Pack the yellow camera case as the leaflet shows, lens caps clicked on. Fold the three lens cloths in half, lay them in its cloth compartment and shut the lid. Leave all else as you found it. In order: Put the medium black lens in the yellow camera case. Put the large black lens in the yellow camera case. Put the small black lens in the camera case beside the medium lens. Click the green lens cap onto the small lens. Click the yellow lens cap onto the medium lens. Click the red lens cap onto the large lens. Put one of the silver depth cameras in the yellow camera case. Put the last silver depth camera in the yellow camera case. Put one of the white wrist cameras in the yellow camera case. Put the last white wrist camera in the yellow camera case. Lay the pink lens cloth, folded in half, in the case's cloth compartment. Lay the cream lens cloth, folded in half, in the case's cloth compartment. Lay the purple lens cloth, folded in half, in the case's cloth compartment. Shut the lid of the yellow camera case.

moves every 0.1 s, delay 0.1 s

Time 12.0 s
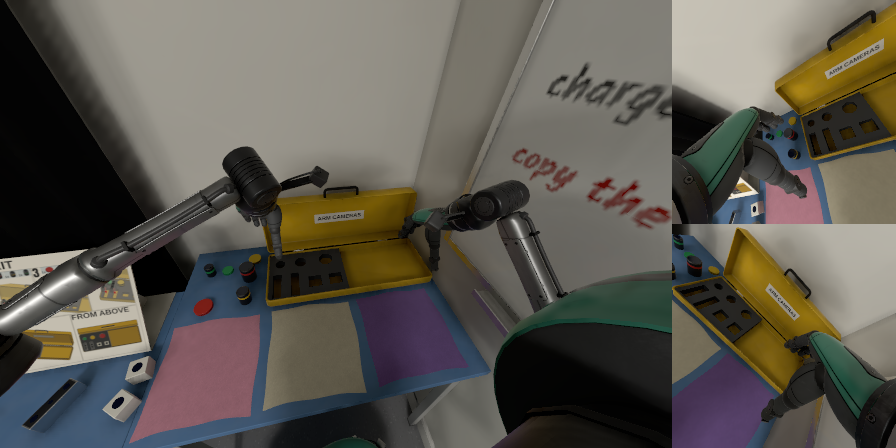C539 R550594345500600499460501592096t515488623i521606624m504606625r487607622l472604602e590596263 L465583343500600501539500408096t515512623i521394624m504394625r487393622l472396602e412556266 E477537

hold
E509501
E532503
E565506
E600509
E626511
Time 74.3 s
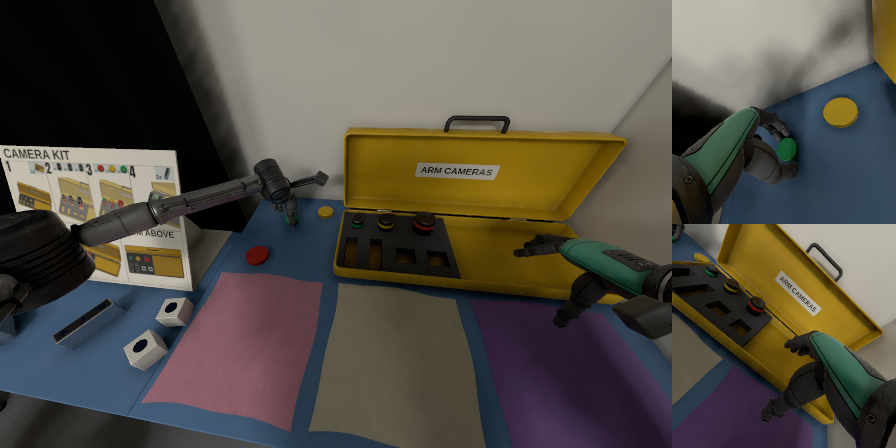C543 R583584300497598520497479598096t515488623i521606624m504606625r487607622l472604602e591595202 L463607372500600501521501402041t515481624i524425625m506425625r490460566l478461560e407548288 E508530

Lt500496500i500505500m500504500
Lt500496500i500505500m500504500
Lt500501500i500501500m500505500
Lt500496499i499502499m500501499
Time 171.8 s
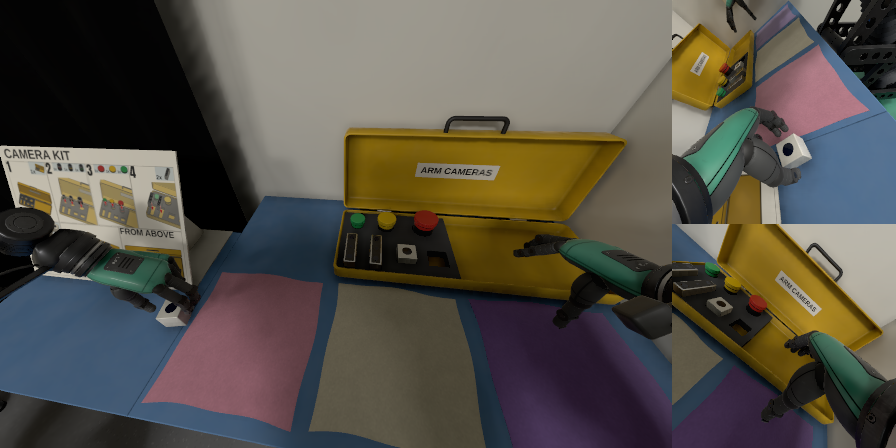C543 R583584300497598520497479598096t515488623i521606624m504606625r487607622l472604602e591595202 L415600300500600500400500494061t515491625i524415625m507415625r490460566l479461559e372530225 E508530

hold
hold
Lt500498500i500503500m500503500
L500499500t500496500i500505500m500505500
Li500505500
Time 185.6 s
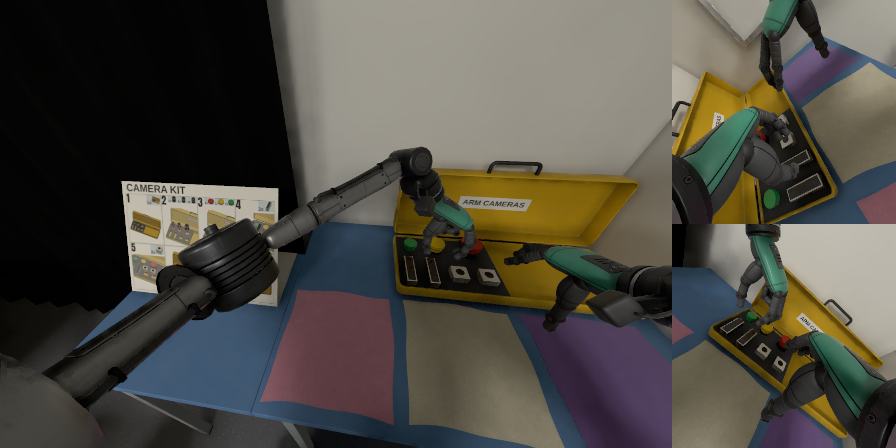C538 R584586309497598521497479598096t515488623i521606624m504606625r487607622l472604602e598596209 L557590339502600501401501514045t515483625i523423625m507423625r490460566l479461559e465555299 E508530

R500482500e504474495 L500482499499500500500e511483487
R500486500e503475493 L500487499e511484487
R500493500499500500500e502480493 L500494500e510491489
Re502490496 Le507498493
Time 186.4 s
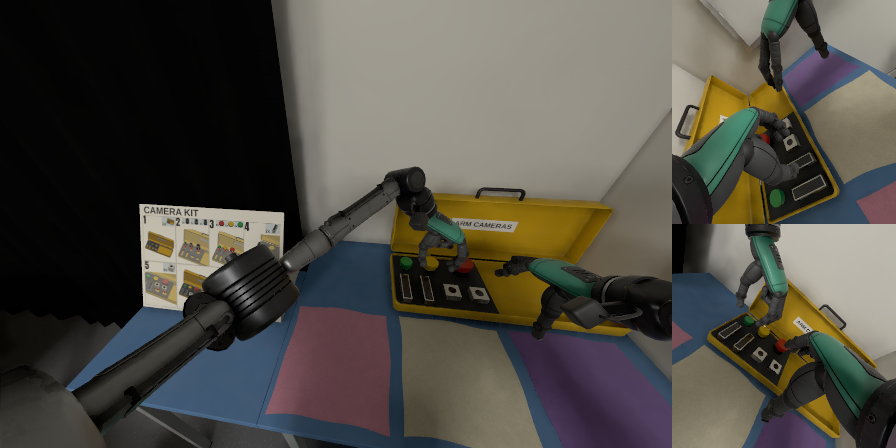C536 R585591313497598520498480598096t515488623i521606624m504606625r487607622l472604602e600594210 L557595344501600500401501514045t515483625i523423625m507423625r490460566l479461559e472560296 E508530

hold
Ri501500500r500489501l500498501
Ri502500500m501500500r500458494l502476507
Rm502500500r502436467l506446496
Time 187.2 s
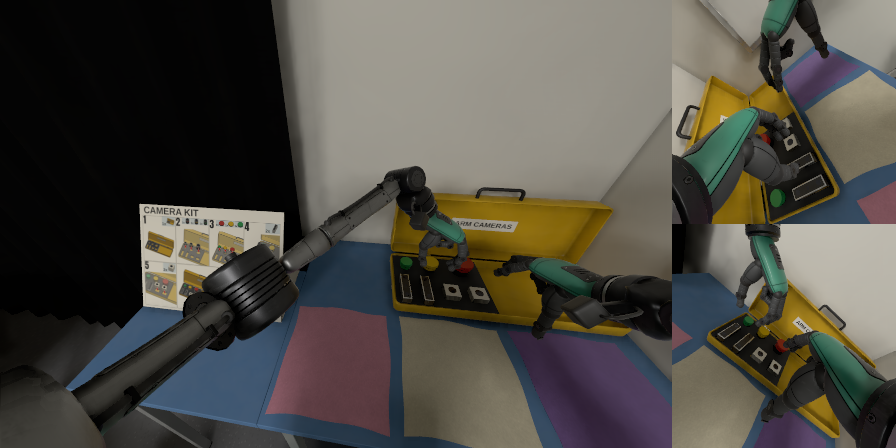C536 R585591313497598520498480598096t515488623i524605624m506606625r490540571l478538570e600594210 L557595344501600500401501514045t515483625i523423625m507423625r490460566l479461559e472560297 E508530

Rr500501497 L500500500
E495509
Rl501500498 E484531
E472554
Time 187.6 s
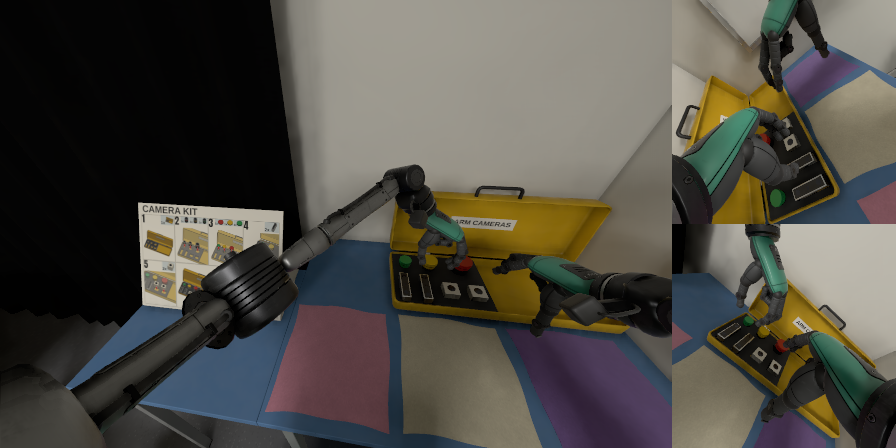C537 R584591314497598520497480598096t515488623i524605624m506606625r490540566l478538561e600593211 L556595344501600500401501513045t515483625i523423625m507423625r490460566l479461559e471559296 E508531

E468565
E474552
hold
hold
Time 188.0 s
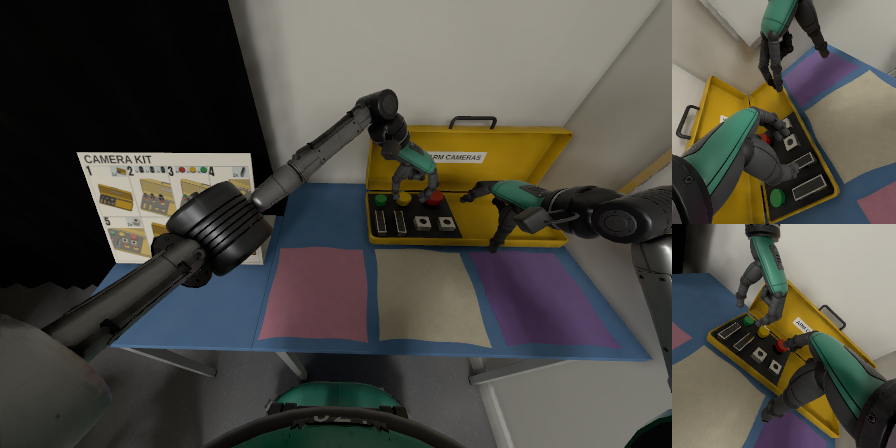C550 R573586326495598520485480597096t515488623i524605624m506606625r490540566l479539559e602588226 L542590353501600500400501501045t515483625i523423625m507423625r490460566l479461559e463554295 E501544

hold
hold
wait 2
R490504498499502500500t500501500i500497501m500499500 L485503495500494500500t500501500i500499500m500499500e474512501
R480508496498504500500t500506501i500490501m500493500 L471507488500488500500t500503500i500497500m500497500e451523500
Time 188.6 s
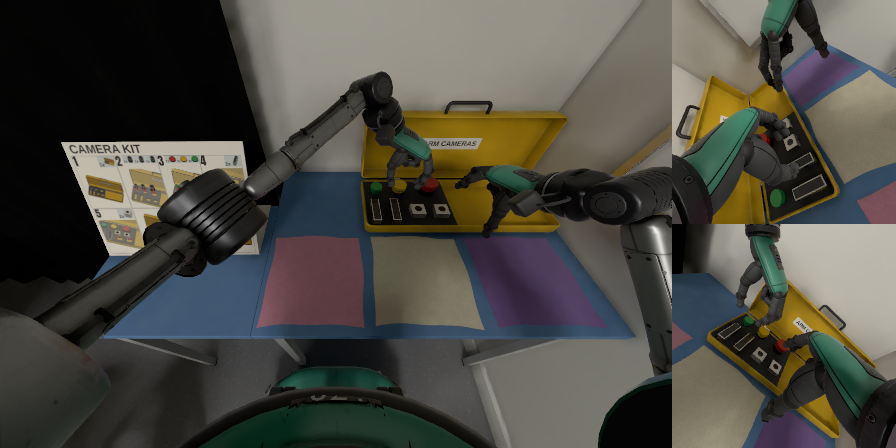C552 R572585328494598520484480597096t515488623i524605624m506606625r490540566l479539559e602588228 L540589354501600500400501500045t515483625i523423625m507423625r490460566l479461559e462554295 E500546

R474510496497504499500t500512501i500485501m500488500 L462510484499486500500
R474510496497504499500t500514501i500488500m500488500 L463509483499486500500
R476510496497505500500t500512501i500490500m500488500 L464509484499485500500
R477511495497505500500t500510500i500489500m500488500 L465509483499485500500e461523482
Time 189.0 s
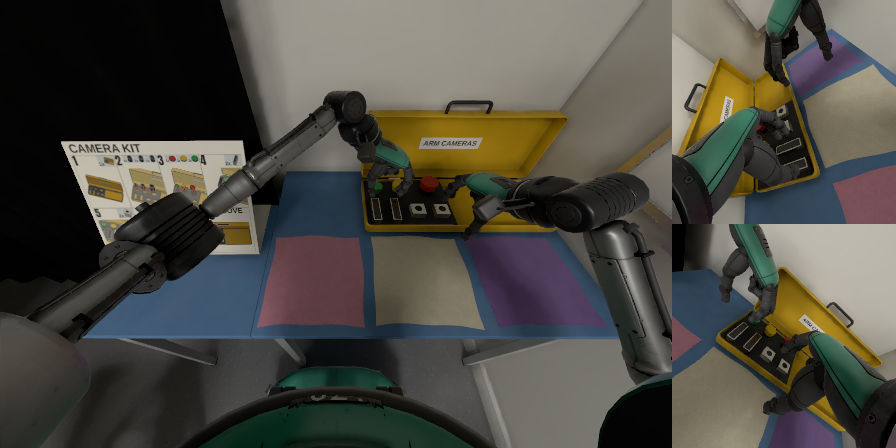C552 R563589326496599516489484598080t515499624i524591626m506596625r490540566l479539559e600589230 L527592348501600500402502481050t515486625i523421625m507420625r490460566l479461559e442563293 E500546

R477511495497504500500t500512500i500495500m500488500 L465509484499485501500e465521480
R476511496497504500500i500496500m500495500 L464509484499485501500
R475511496497505500500t500504500i500497500m500495500 L464509485500485501500
R476510496497505499500t500499500i500499500m500499500 L464510485500486501500
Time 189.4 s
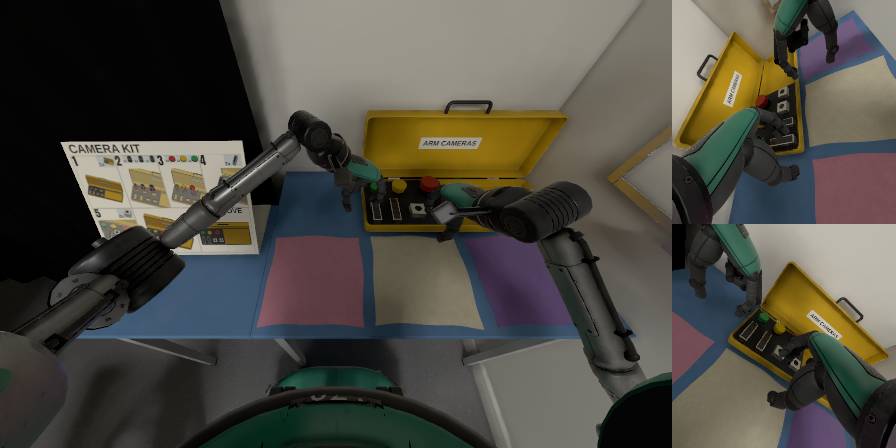C552 R551594324497599511497488599055t515513625i524583626m506583625r490540566l479539559e594593234 L510596340501600500409501458051t515486625i523421625m507420625r490460566l479461559e422573282 E500546

R476510496497504499500t500507499i500496499m500495499r500500499l500501499 L465510485499486500500
R476511496497504500500t500501500i500499500m500499500r500499500l500501500 L465509484499486500500
R476511496497505500500t500506500i500496500m500496500r500500499 L465509484499485501500
R476511495497505500500t500498500i500501500m500501500r500500501l500500501 L464509484499485501500
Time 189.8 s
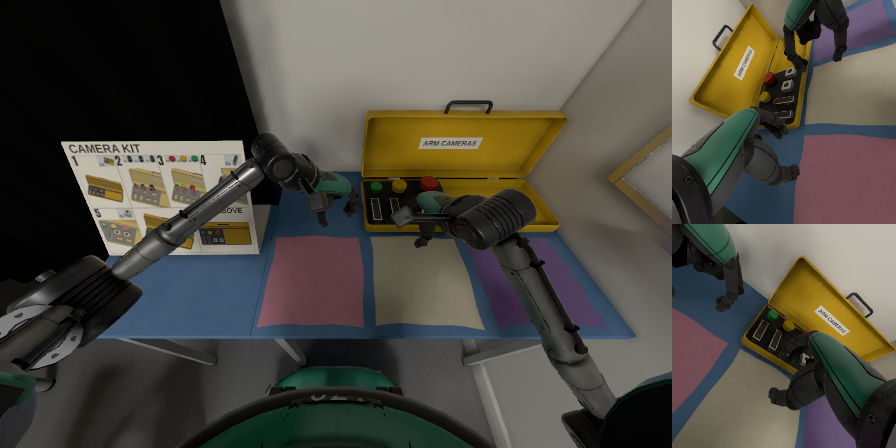C552 R543598322499600508503492600048t515516624i524579625m506579625r490540565l479539559e589595237 L497600334501600500418501442051t515486625i523421625m507420625r490460566l479461559e412576274 E500546

R476511495497504500500t500498500 L464510484500486501500
R476511496497504500500 L465510484500486501500
R475513496497504500500 L466512484499485501500
R474516494497504500500 L466515484499485501500
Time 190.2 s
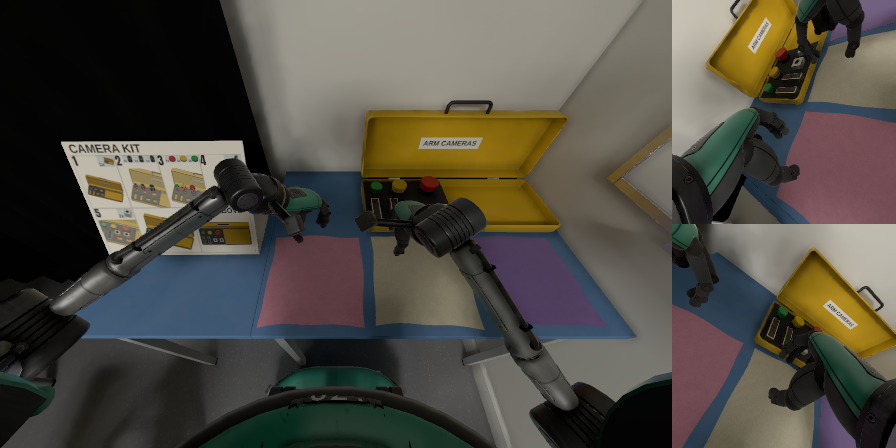C552 R533603320500600503509497600050t515514624i524580625m506580625r490540566l478539560e582598240 L483604327501600501432501426051t515486625i523421625m507420625r490460566l479461559e399576262 E500546

R471521492498504500500 L467520482500486500500
R469525491499503500500 L469524481500488500500
R470528490500502500500 L472527482500488500500
R474528491500502500500 L477528485500489501500
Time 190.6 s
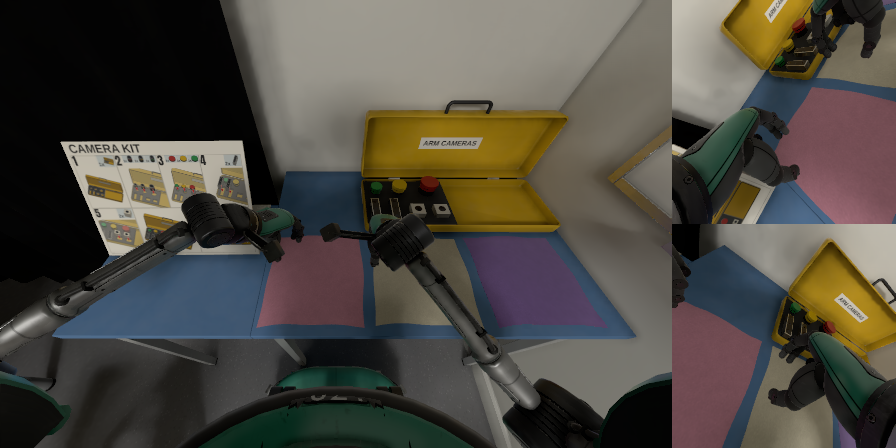C552 R521612317500600501515499599051t515514624i524580625m506580625r490540566l478539560e574600240 L469612319501600500449500414051t515486625i523421625m507420625r490460566l479461559e388572248 E500546

R482527494 L484527489499493501500
R489525496 L491525493
R495523498e503500495 L496523497
R498519500 L499520499
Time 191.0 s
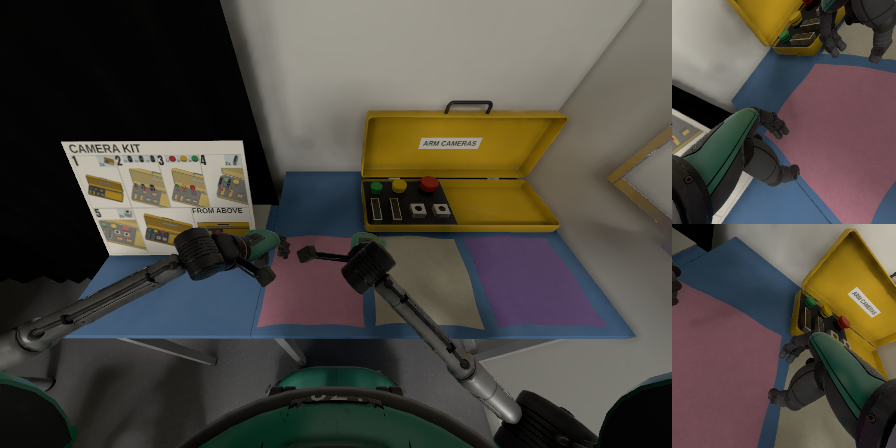C552 R512625314500600500517500599051t515514624i524580625m506580625r490540566l478539560e570602236 L462624314500600499458499409051t515486625i523421625m507420625r490460566l479461559e385570239 E500546

R500512500 L500512499
hold
L500500500
hold
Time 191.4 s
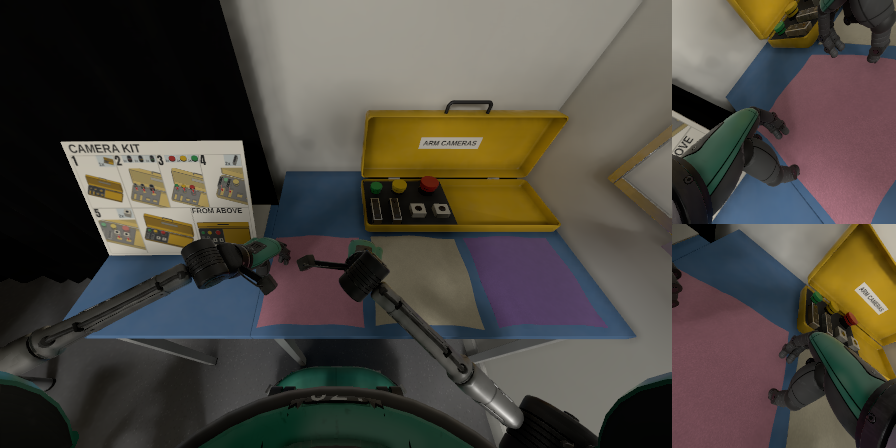C552 R512629314500600500516500599051t515514624i524580625m506580625r490540566l478539560e571602235 L461628314500600499458499409051t515486625i523421625m507420625r490460566l479461559e385571239 E500546

hold
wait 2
L501499501
hold
L500500500
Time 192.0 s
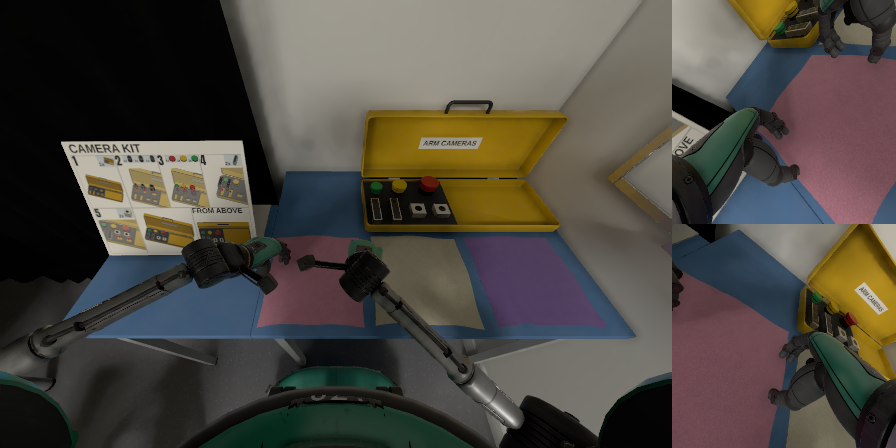C552 R512629314500600500516500599051t515514624i524580625m506580625r490540566l478539560e571602236 L462628314500600499457499409051t515486625i523421625m507420625r490460566l479461559e386572239 E500546

hold
hold
R500503500 L500503500
R500507500 L500507499
R501509500 L500509499
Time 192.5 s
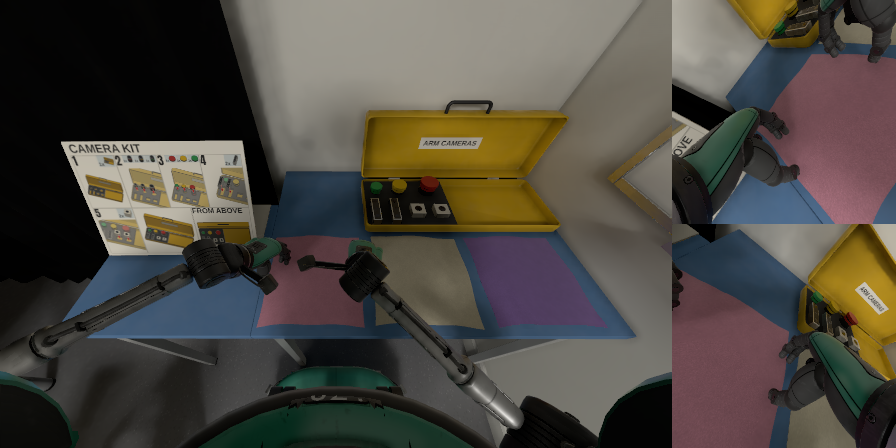C552 R512630314500600500516500599051t515514624i524580625m506580625r490540566l478539560e571602235 L461629314500600499457499409051t515486625i523421625m507420625r490460566l479461559e386572239 E500546

R500507500 L500509499
R500505501 L500507499
R500504500 L500505500
R500504500 L500503500
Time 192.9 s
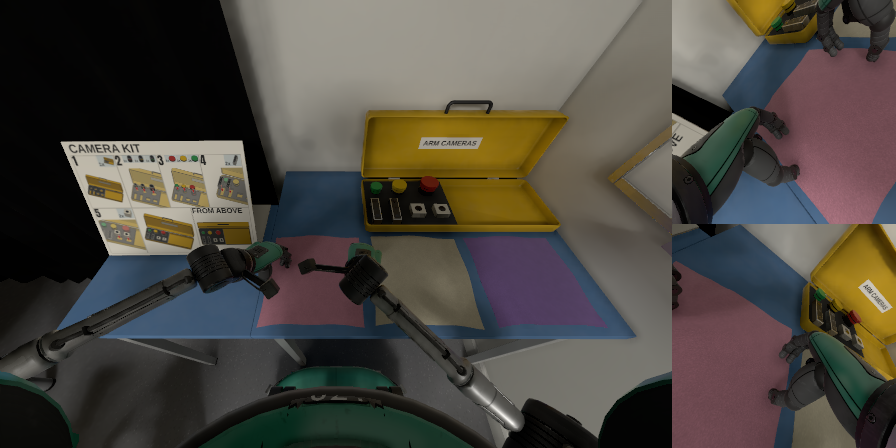C552 R512633314500600500516500599051t515514624i524580625m506580625r490540566l478539560e572602235 L461633313500600499457499410051t515486625i523421625m507420625r490460566l479461559e386573238 E500546

R500503500 L500503500
hold
hold
R500501500
Rt500503500i500497500m500498500 Lt500496500i500502500m500502501
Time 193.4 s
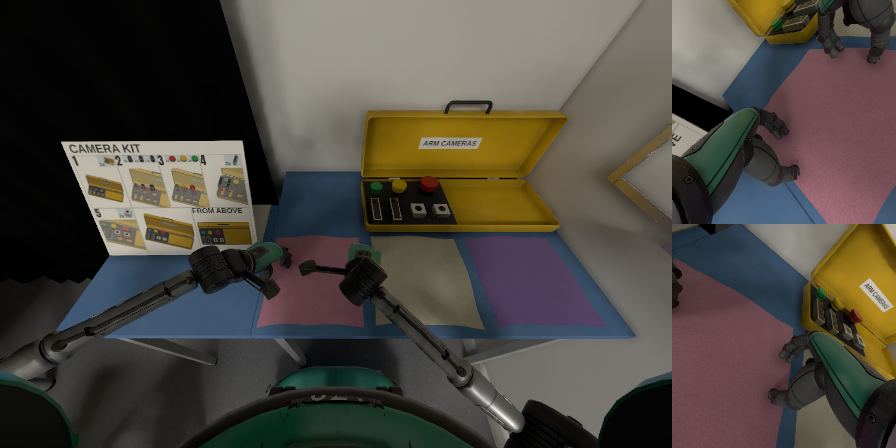C552 R512634314500600500517500599051t515514624i524580625m506580625r490540566l478539560e572602234 L462633314500600500457500410050t515486625i523421625m507421625r490460566l479461559e387573238 E500546

Rt500505500i500495500m500496500 Lt500494500i500505500m500504500
Rt500505500m500496500 Lm500505500
Rt500505500i500496500m500496500 L500502499t500495500i500505500
Rt500504500i500495500m500496500 Lt500495500i500505500m500505500
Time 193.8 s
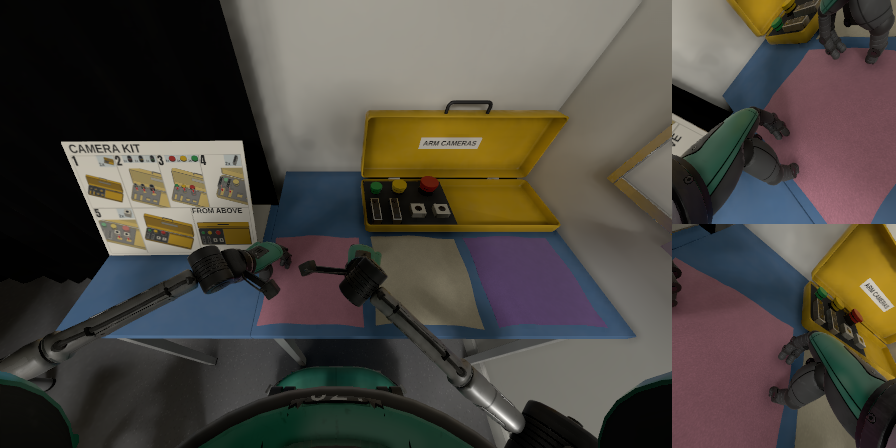C552 R512634314500600500516500599044t515518624i524576625m506577625r490540566l478539560e572602234 L462633314500600500457500410045t515483625i523424625m507422625r490460566l479461559e387573238 E500546

Rt500504500m500496500 Lt500495500i500505500m500505500
Rt500504500i500496500m500496500 Lt501494499i500505500m500505500
Rt500504500i500496500m500496500 Lt501494499i500505500m500505500
Rt500504500i500496500m500496500 Lt500494500i500505500m500505500
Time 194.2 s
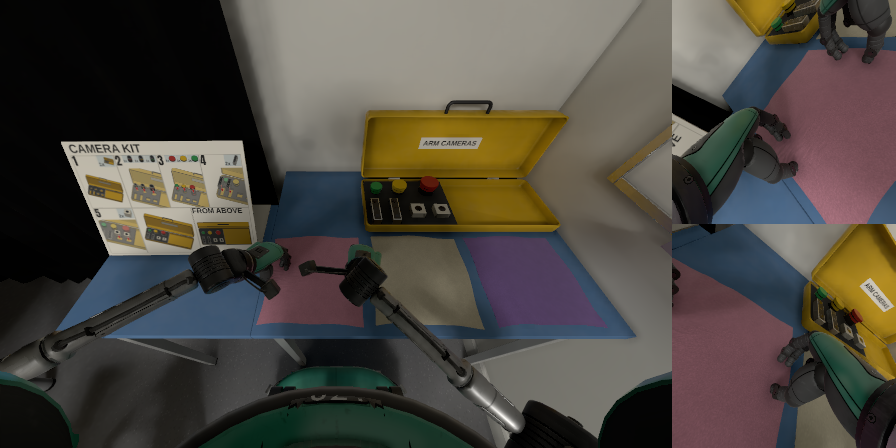C552 R512634314500600500516500599034t515522624i524571625m506572625r490540566l478539560e572602234 L462633314500600500457500410038t515480625i523430625m507425625r490460566l479461559e387573238 E500546

Rt500504500i500496500m500496500 L499502499i500505500m499500500
R500500500t500504500i500496500m500496500 Lt500497500i500505500
Rt500505500i500496500m500496500 Lt500495500i500505500
Rt500505500i500496500m500496500 Lt500495500i500505500
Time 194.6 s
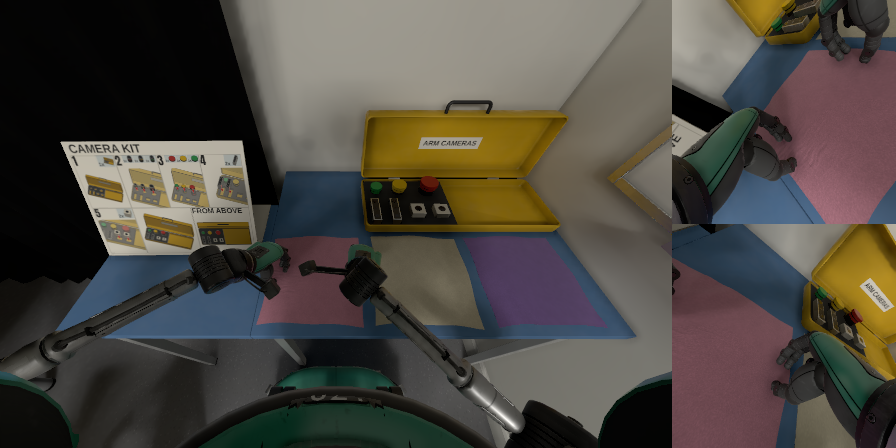C552 R512634314500600500516500599025t515527625i524566625m506567625r490540566l478539560e572602234 L462633314500600500457500410029t515474625i523436626m506425625r490460566l479461559e387573238 E500546

Rt500505500i500496500m500496500 Lt500495500i500506500
Rt500505500i500496500m500496500 Lt500495500i500507500
Rt500505500i500496500m500496500 Lt500495500i500502499m501500500
Rt500505500i500495500m500496500 Lt500495500
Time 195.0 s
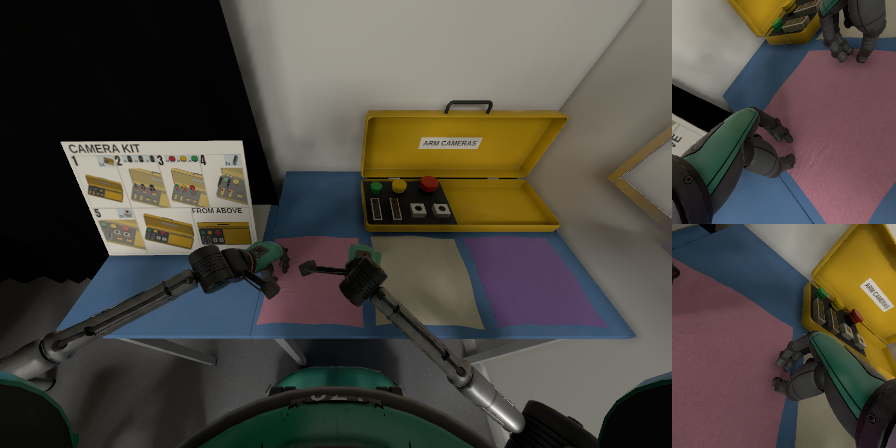C552 R512634314500600500516500599014t515533625i524561625m506562625r490540566l478539560e572602234 L462633314500600500457500410022t515469625i524438627m506425625r490460566l479461559e387573238 E500546

Rt499505500i500495500m500496500 Lt500495500
Rt499505500i500495500m500496500 Lt500495500
Rt500505500i500495500m500496500 Lt500495500
Rt500505500i500495500m500496500 Lt500494500
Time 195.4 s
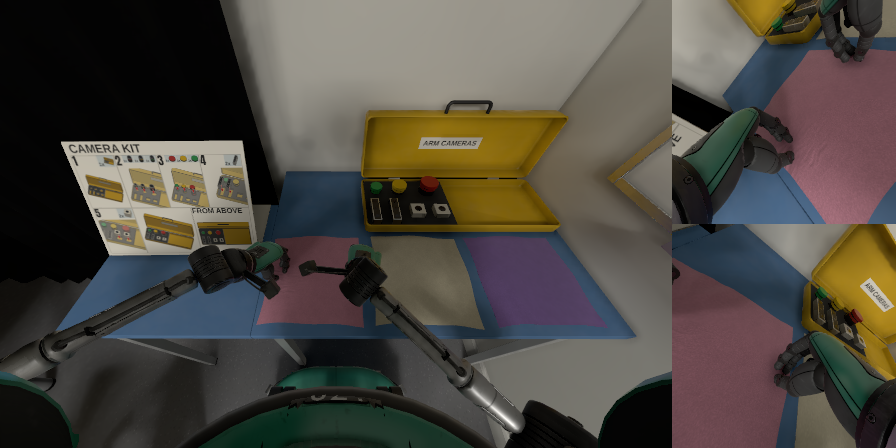C552 R512634314500600500516500599003t515539625i524556625m506557625r490540566l478539560e572602234 L462633314500600500458500409017t515464625i524438626m507425625r490460566l479461559e387573238 E500546

Ri500496500m500496500 L499502500500500500500t500494499
Rm500496500 Lt500492499
Rt500505498i499497499m500499499r500500499 Lt501491497i499503499m500503499
Rt501514494i498493497m500495497r500500497l501500498 Lt502481493i499508498m499508498r500500498l500500498
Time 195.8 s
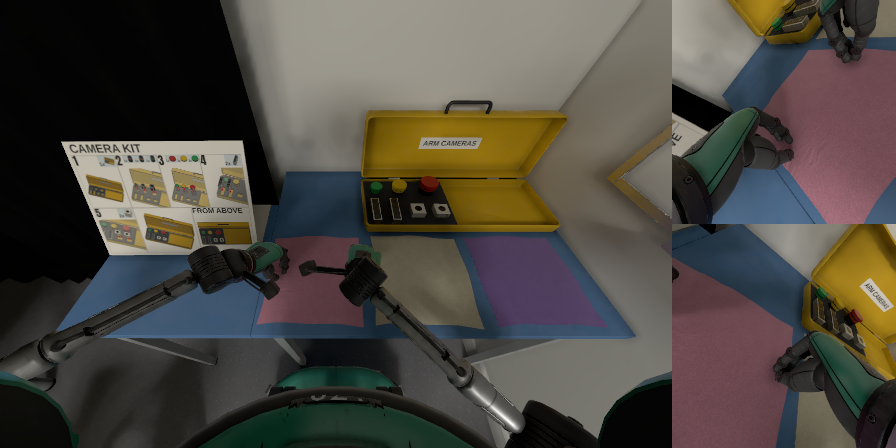C552 R512634314500600501516499599000t515542625i524552626m506553625r490540566l478539560e572602234 L462633314500600500457500409014t515461625i524439625m507425625r490460566l479461559e386573238 E500546

Rt502516494i498492497m500495497 Lt503472486i498513495m499513496r500500497
Rt501506498i499496499m500498499r500500497l501501497 Lt503476488i498511496m499512497l501500497
Rt501503499i499498499m500499500r500500497l501500497 L500501499t503481490i498511496r500500497
Rr500500497 Lt501512505i500498501m501496503r500500503l500500503
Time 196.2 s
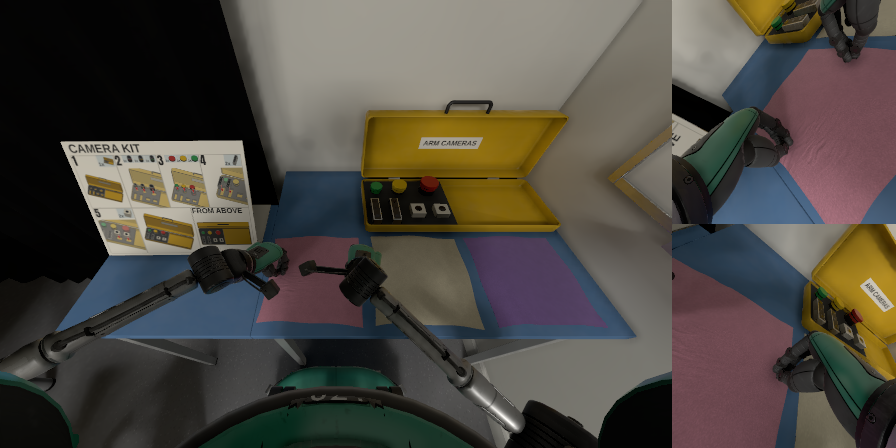C552 R512634314500600500516500599000t515545624i524551626m506552624r490540564l479539558e572602234 L462633314500600500457500409000t514444619i523444624m506436622r490460563l479461557e387573238 E500546

Rl500500498 Lt501510505i500501501m501500502
Ri499497499r500501498 Li500502501m501501502l500500503
Rl500501499 Li500503501m500503501
Rr500501500 Lt502500501i500504500m500504500
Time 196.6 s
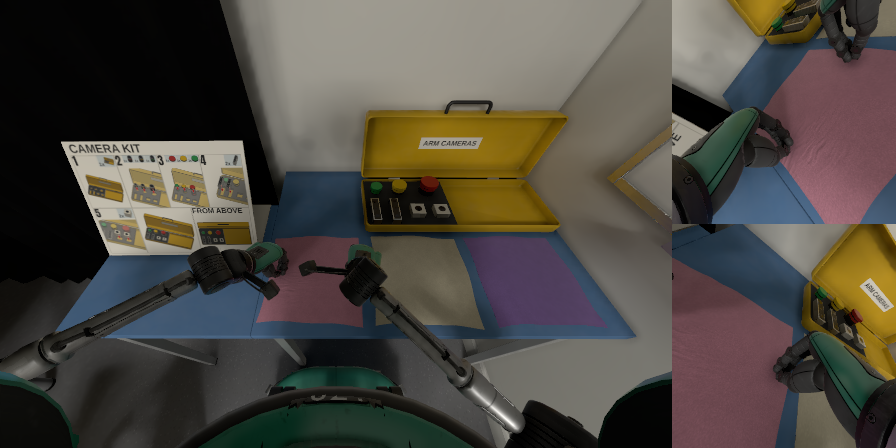C552 R512634314500600501516499599000t515544624i524551625m506553625r490540561l479540555e572602234 L462633314500600500458500409000t513453623i523444625m506435625r490460566l479461560e387573238 E500546

Li500505500m500505500
Li500506499m500505500
L500500500500500500500t501499500i500507499m500505500
Li500507498m500505500
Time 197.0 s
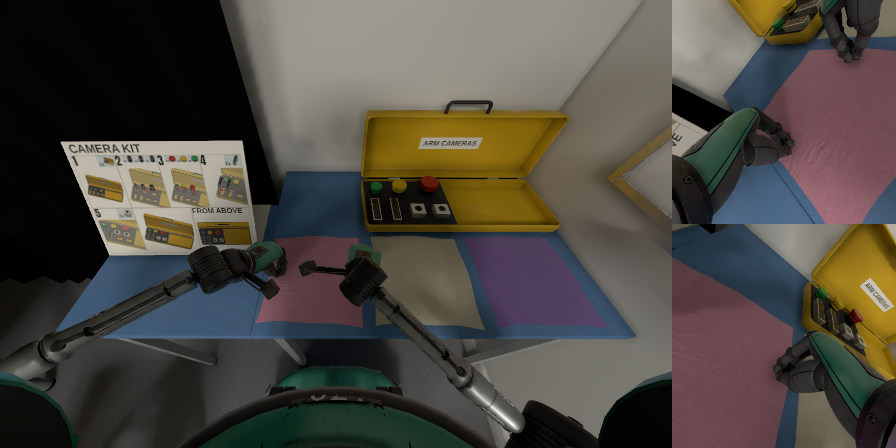C552 R512634314500600500516500599000t515544624i524551626m506553625r490541560l479540554e572602234 L461633314500600500458501409000t514454625i524447626m507440625r490460566l479461560e387573238 E500546

Ri500498499 Lm500505500
Lm500505500
Lm500506500
Rt500503499 Lt501500500i498499500
R500497500t500496501i500505501m500506501r500500501l500500501 L500498499t501507499i499493500m499499499
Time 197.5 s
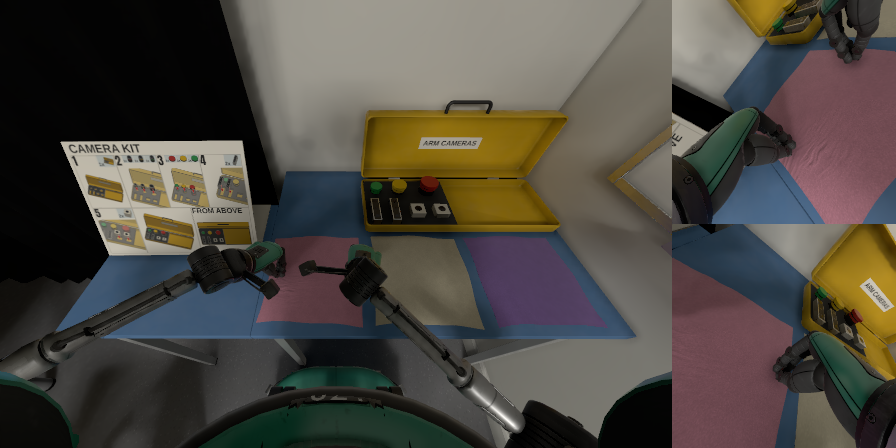C552 R512634314500600500516500599000t515544624i525551625m506553625r490541560l479540554e572602234 L462633314500600501458501409000t514456625i525450625m507445626r490460566l479461560e387573238 E500546

R500494500t500476503i502521503m500518502r500500502l501499502 L500495499t501513499i500486501m500492498
R500494500t500462501i500538501m501537501r500498503l501498503 L500494500t501515499i500484500m500484499
Rt500462499i499534499m500531500r500498503l500498503 Lt500519500i500483500m500482500
R499499500i498523497m500523498r500499503l500499502 Lt500519500i499483499m500482500
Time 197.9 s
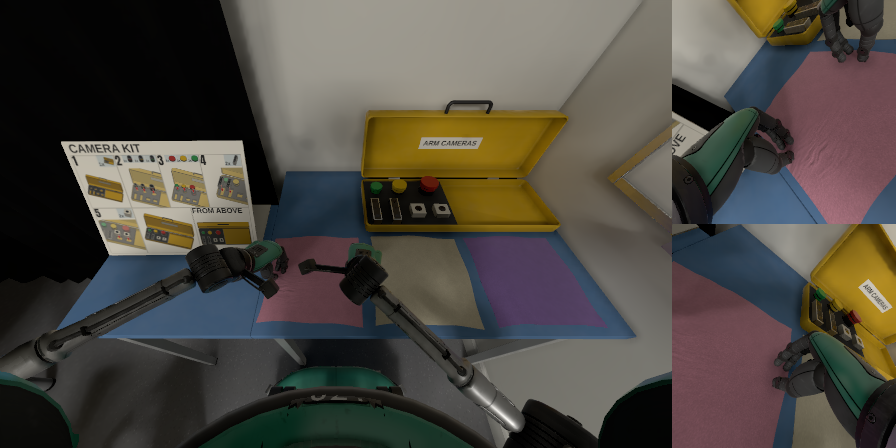C552 R512632314500600501516499599046t515518627i526578628m507578627r490540563l479539557e572602234 L462631314500600500458501409018t515469624i524436626m507435625r490460566l479461560e386573238 E500546

Rl500500502 Lt500520500i499482500m500483500
Lt500519500i500481500m500483500
Rr500501501 Lt500517500i500484500m500485500
R500500500499500500500t500499500 L501499500499500500500
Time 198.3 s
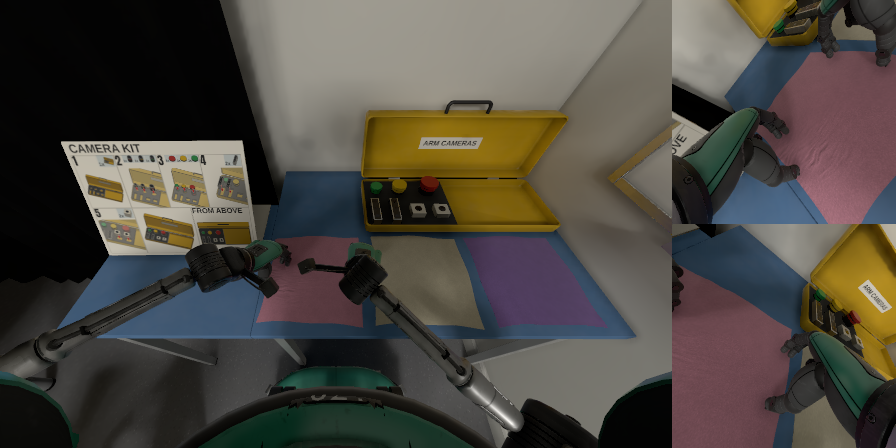C552 R512632314500600501516499599077t515501624i524593625m506593625r490539565l479538559e571602235 L462631314500600500458501409058t515489625i524417626m507416625r490460566l479461560e386573238 E500546

hold
R499499500
hold
hold
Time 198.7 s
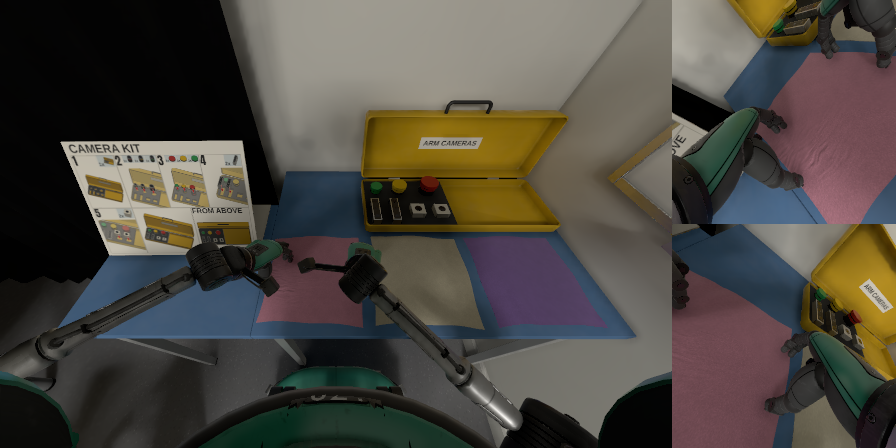C552 R511632314500600500516500599078t515500624i524593625m506593625r490540566l479539559e571602235 L462631314500600499458500409078t515500625i524407625m507407625r490460566l479461560e386573239 E500546

L500500501
L500500501500500501500
hold
R499500500
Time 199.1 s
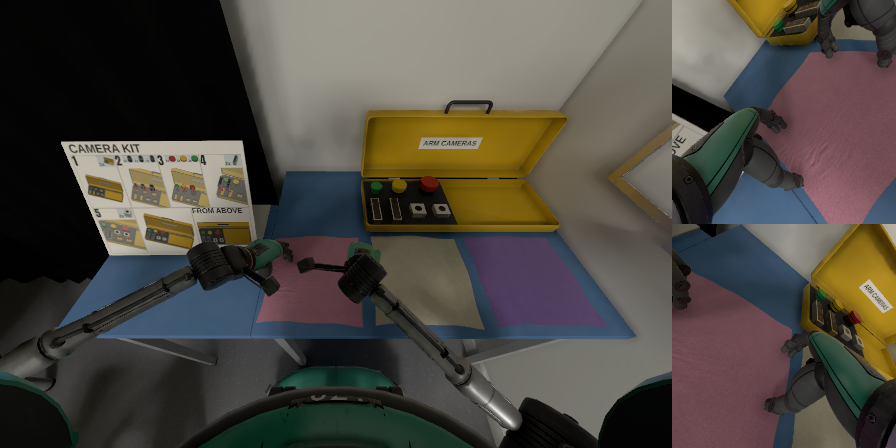C552 R511632314500600500516500599078t515500624i524593625m506593625r490540566l479539559e571602235 L462631314500600499458499409079t515500625i524407625m507407625r490460566l479461560e387573239 E500546

L501499500
R499499500
R500499500499500500500
L500500500499500500500
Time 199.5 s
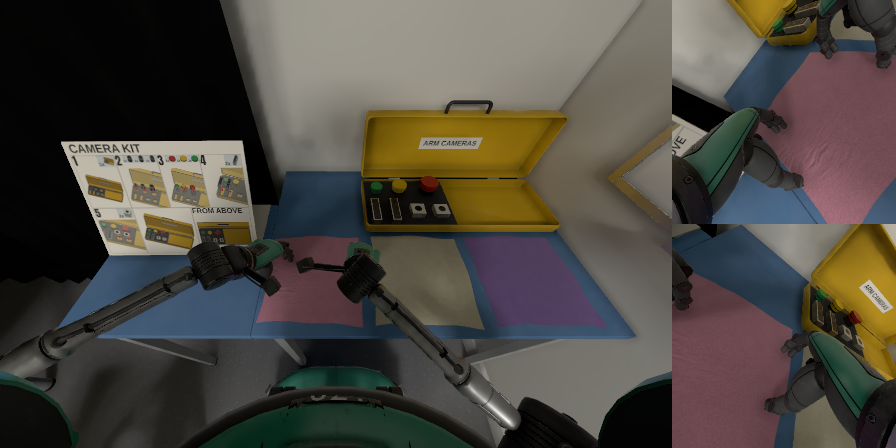C552 R511632314500600499516500599078t515500624i524593625m506593625r490540566l479539559e571602235 L462631314500600499458499409079t515500625i524407625m507407625r490460566l479461560e387573239 E500546

hold
R499500500
L500499500
hold
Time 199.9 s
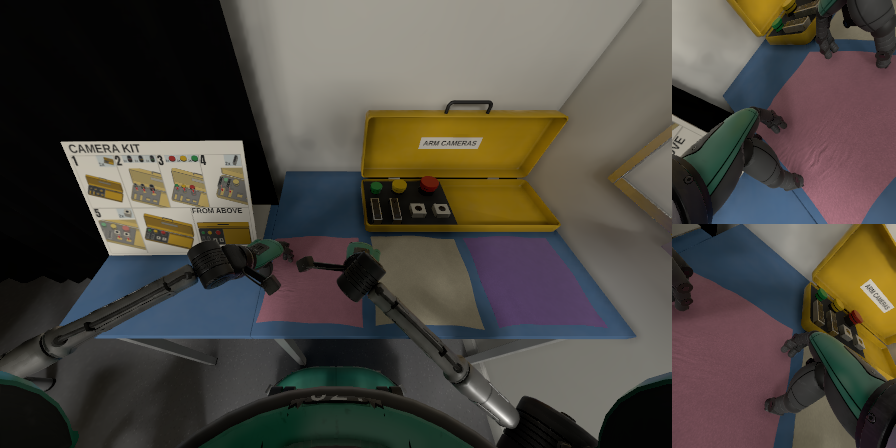C552 R511632314500600499516501599078t515500624i524593625m506593625r490540566l479539559e570602235 L462631314500600499458498409079t515500625i524407625m507407625r490460566l479461560e387573239 E500546

R500499500
L501500501
hold
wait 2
R499502499 L500501500
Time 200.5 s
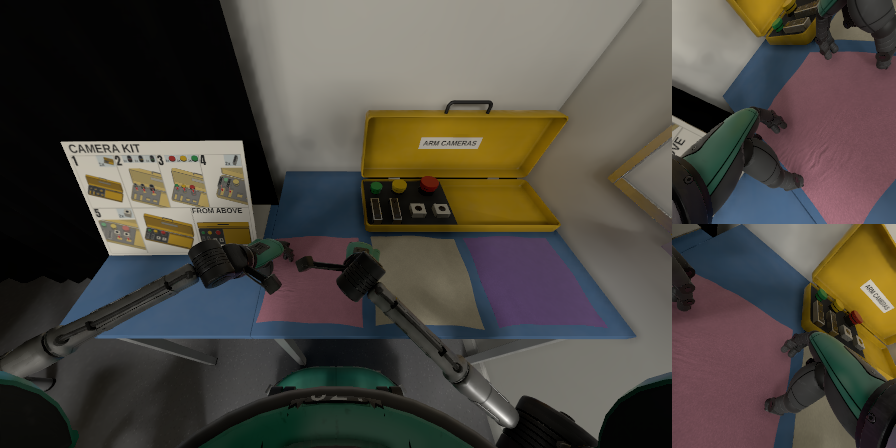C552 R511632314500600499516501599078t515500624i524593625m506593625r490540566l479539559e570602235 L462631314500600499458499409079t515500625i524407625m507407625r490460566l479461560e387574239 E500546

R499504499 L500503500
R500505500 L500505499
R501505500 L500505499
R501505500 L500505500500499500500
